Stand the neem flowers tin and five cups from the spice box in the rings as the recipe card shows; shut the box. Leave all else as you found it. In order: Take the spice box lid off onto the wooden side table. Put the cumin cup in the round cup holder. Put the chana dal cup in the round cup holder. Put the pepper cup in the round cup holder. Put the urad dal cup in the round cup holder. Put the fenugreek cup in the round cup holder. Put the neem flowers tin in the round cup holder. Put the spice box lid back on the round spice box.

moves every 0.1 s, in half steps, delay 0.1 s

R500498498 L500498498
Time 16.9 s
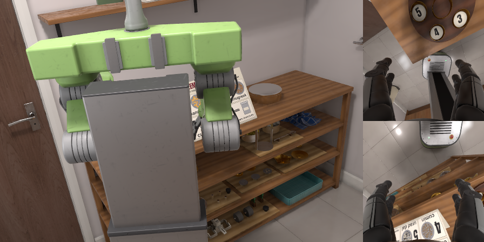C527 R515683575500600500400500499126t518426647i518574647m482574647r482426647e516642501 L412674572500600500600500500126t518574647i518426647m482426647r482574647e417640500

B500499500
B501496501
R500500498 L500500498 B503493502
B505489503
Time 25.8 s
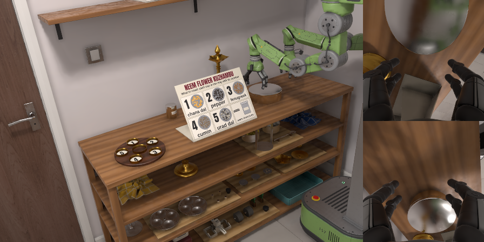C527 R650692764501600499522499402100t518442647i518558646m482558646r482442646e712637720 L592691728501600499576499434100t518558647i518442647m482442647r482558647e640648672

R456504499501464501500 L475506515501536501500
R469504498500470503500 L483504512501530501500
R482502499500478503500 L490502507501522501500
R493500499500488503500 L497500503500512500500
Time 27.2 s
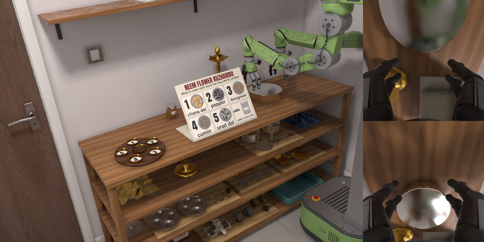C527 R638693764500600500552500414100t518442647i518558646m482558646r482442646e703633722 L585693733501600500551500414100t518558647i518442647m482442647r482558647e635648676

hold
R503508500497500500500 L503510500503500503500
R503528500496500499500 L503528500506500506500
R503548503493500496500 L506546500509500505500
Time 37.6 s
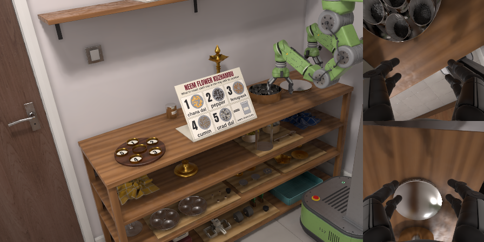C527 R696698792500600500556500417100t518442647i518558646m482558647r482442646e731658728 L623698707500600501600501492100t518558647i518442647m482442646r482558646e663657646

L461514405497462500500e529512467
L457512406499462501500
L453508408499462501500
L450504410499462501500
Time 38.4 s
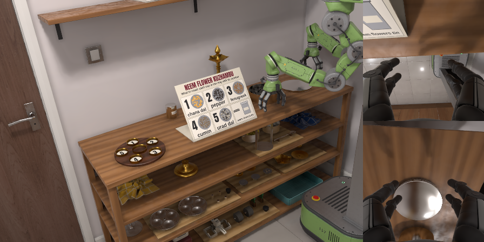C527 R696698793500600500556500417100t518442647i518558646m482558647r482442646e731658728 L602701669501600500589499546100t518558647i518442647m482442646r482558646e671659639

L424484432
L421480435
Re500502500 L421474438e432474507
Re499504501 L425472442e435466501
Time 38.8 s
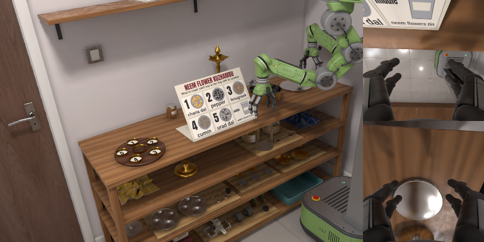C527 R696698793500600500556500417100t518442647i518558646m482558647r482442646e731658728 L586697655500600501586499551100t518558647i518442647m482442646r482558646e660657643

L434476447e441472498
L444484457
L458490468
L474494478
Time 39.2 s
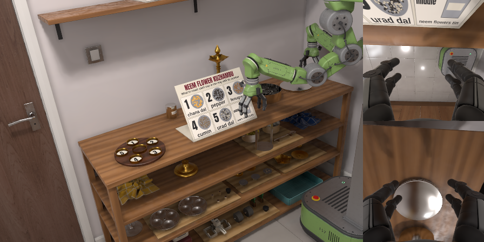C527 R696698793500600500556500417100t518442647i518558646m482558647r482442646e731658728 L572693645500600500586499551100t518558647i518442647m482442646r482558646e647651642

L490496490
L500498497499498501500
L503498500
hold
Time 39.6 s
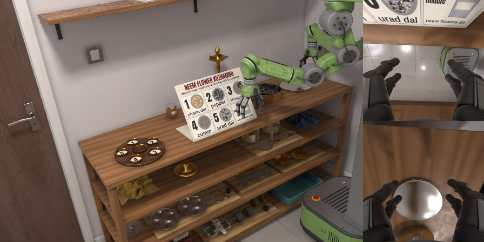C527 R696698793500600500556500417100t518442647i518558646m482558647r482442646e731658728 L570693643500600500586500552100t518558647i518442647m482442646r482558646e644651642

hold
hold
L503498500
hold
L503498500
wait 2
B500501500
B500506500
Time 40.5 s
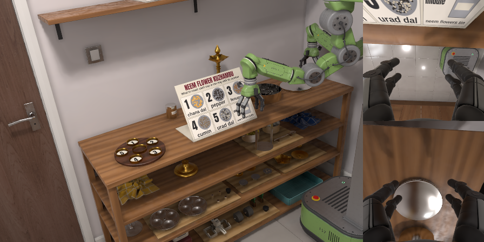C527 R696698793500600500556500417100t518442647i518558646m482558647r482442646e731658728 L570693643500600499586500552100t518558647i518442647m482442646r482558646e644651642

B501514500
B502523500
B502531500
B502539500
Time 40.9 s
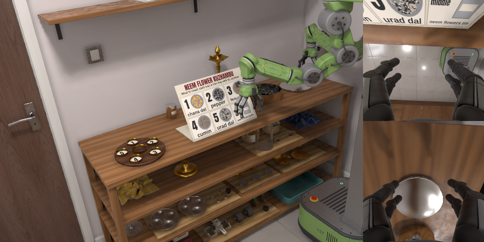C527 R692698791499600500556500417100t518442647i518558646m482558647r482442646e726658726 L566692641499600499586501552100t518558647i518442647m482442646r482558646e640651640

B503545501
B503551501
B503555500
B503559500
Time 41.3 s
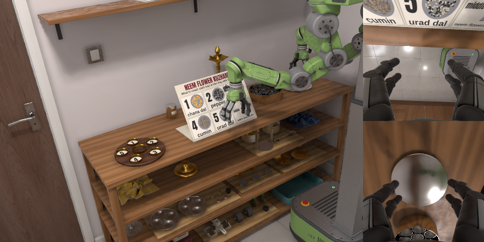C527 R674698782500600500557500418100t518442647i518558646m482558647r482442646e709658717 L548693632500600499586501552100t518558647i518442647m482442646r482558646e623651631

B504561501
B504562501
B504562500
B503561500
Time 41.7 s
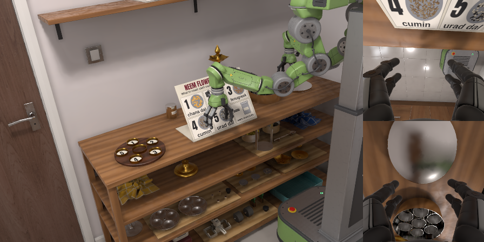C527 R650698770500600500557500418100t518442647i518558646m482558647r482442646e686658705 L525693620500600499585500552100t518558647i518442647m482442646r482558646e599651619

B503559501
B503555501
B503550500
B503545500
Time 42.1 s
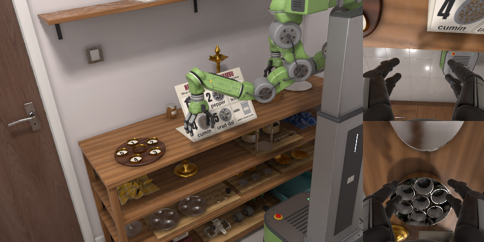C527 R627698758500600500557500418100t518442647i518558646m482558647r482442646e663658694 L502693607500600500585500552100t518558647i518442647m482442646r482558646e577651607

B503539500
B502531500
B501523500
B501515501
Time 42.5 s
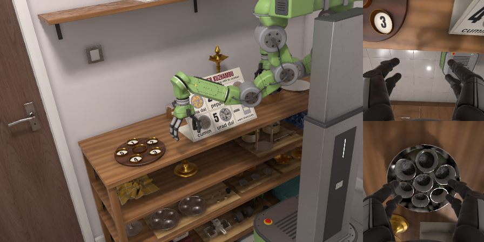C527 R612698750500600500557500418100t518442647i518558646m482558647r482442646e648658686 L486693600500600500585500552100t518558647i518442647m482442646r482558646e562651599

hold
hold
hold
hold
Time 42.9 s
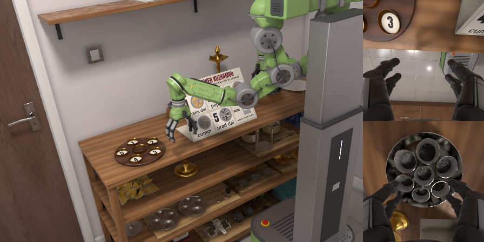C527 R608698748500600500557500418100t518442647i518558646m482558647r482442646e644658684 L483693598500600500585500552100t518558647i518442647m482442646r482558646e558651598

hold
hold
R501496490500492500500t500508500i500494500m500495500r500505500
R503494483500482500500t500514500i500488500m500490500r500511500
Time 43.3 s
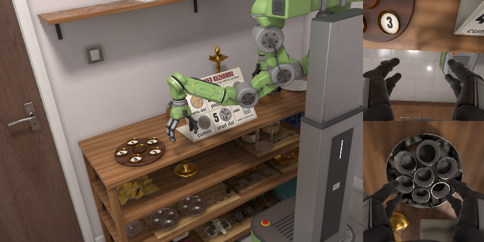C527 R608698748500600500557500418100t518442647i518558646m482558647r482442646e644658684 L484693598500600499585500552100t518558647i518442647m482442646r482558646e558651598

R504492476500472500500t500513500i500487500m500488500r500512500
R504490470500464500500t500507500i500489500m500488500r500512500
R504492465500462500500i500494500m500495500r500505500
R502496463500462500500t500502500i500496500m500495500r500504500
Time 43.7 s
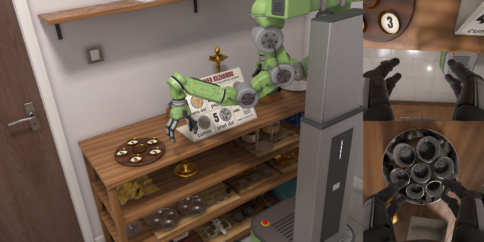C527 R609696744500600500572500430073t518456647i518545646m482546647r482455646e645659680 L484693598500600499585500552100t518558647i518442647m482442646r482558646e558651598

R501502462500462500500t500496500i500495500m500495500r500505500
R502506463499462501500t500507500i500481498m500480498r500520498
R504510465499462501500t500501500i500499500m500499500r500501500
R502514466500462500500t500512499i500491499m500490499r500510499 L503498500
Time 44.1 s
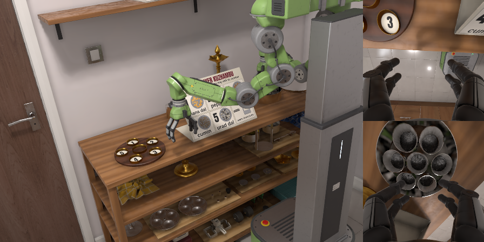C527 R609697736500600500589500454064t518456647i518536646m482537646r482463646e648659674 L483693598500600499585500552100t518558647i518442647m482442646r482558646e558651598

R502516472500462500500t500500499i500509501m500509501r500491501
R503516477500464500500t500499500
R503514483500470500500
R501510487500478500500i500504500
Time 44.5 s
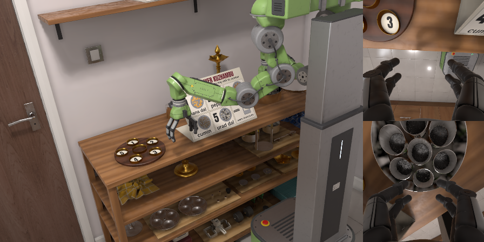C527 R609700730500600501598500481060t518461646i518537646m482537647r482463647e650661669 L484693598500600499585500552100t518558647i518442647m482442646r482558646e558651598

R503504494500488500500t500499500
R503500497
hold
hold
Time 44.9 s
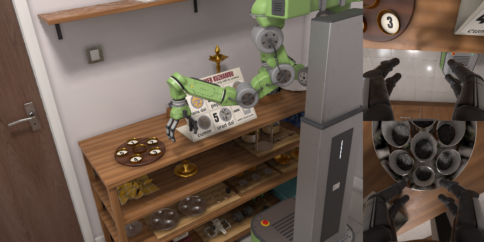C527 R609701728500600501600500491066t518459647i518541646m482541647r482460647e651662667 L484693598500600499585500552100t518558647i518442647m482442646r482558646e558651598

hold
hold
R503500500
hold
R503500500
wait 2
R503512497500498500500
R501524496
R501532499
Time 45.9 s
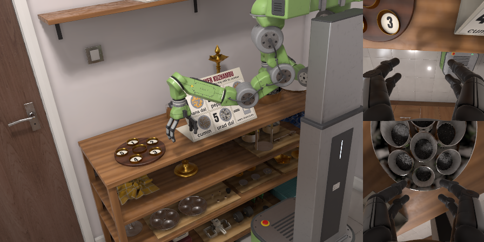C527 R609703728500600500600500492066t518459647i518541646m482541647r482460647e651662667 L484693598500600499585500552100t518558647i518442647m482442646r482558646e558651598

R501536499499500501500
R501534499
R503528500
R503518500
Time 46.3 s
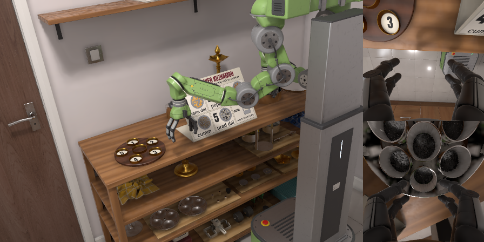C527 R609710728500600499600500492066t518459647i518541646m482541647r482459647e652665666 L484693598500600499585500552100t518558647i518442647m482442646r482558646e558651598

R503512497
R501506499
hold
hold
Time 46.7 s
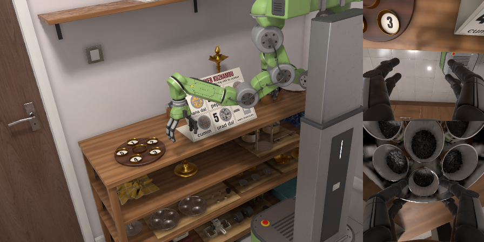C527 R609713728500600499600500492066t518459647i518541646m482541647r482459647e652666666 L484693598500600499585500552100t518558647i518442647m482442646r482558646e558651598

hold
Rt500508500i500489500
hold
Ri500489500
Rt500504500i500491500
